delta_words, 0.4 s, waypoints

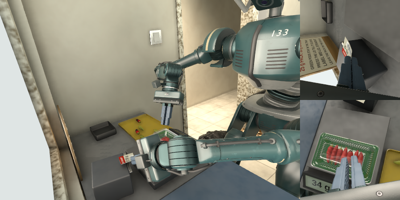R 24 306 607, -26 87 -43, -86 0 52, 7. L -86 340 440, -61 50 61, 19 85 -50, 0. Base. Camera 438, -4 32 95, 99 12 0

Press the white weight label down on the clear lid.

R left 14 up 6 away 10 ccw 18 open 2 L right 2 up 25 near 5 tipaway 0 B500500500
